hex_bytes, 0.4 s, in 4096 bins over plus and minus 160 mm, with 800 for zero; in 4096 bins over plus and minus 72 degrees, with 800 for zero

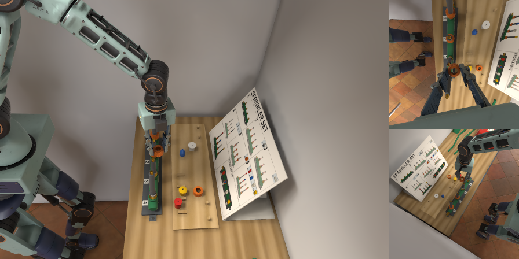R -67 704 583, 0 100 0, 93 0 37, 34. Base. Camera 912, 6 72 69, 100 -8 0

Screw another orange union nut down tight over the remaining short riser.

8407249CB80780650FFFF800800800
